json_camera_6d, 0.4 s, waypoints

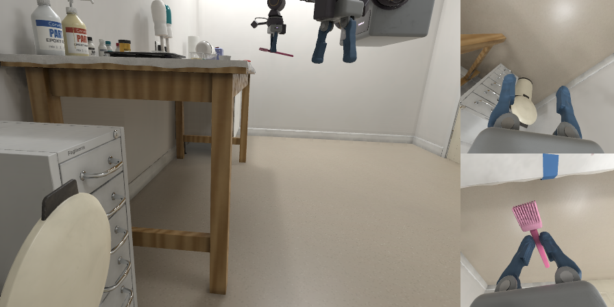R 181 -441 1172, -3 96 28, -7 -28 96, 8. L 196 -186 529, -3 96 28, 43 26 -86, 66. Base. Camera 765, 3 -96 -28
{"right": {"position": [0.181, -0.441, 1.172], "rotation": [-0.997, -0.013, -0.077, -0.071, -0.282, 0.957], "gripper": 0.008}, "left": {"position": [0.196, -0.186, 0.529], "rotation": [0.903, -0.095, 0.420, 0.429, 0.264, -0.864], "gripper": 0.066}, "base": [0.000, 0.000, 0.000]}

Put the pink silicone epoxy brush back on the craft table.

{"right": {"position": [0.073, -0.462, 1.124], "rotation": [-1.000, -0.016, -0.015, -0.010, -0.275, 0.961], "gripper": 0.000}, "left": {"position": [0.196, -0.186, 0.529], "rotation": [0.903, -0.094, 0.420, 0.429, 0.263, -0.864], "gripper": 0.066}, "base": [0.000, 0.000, 0.000]}
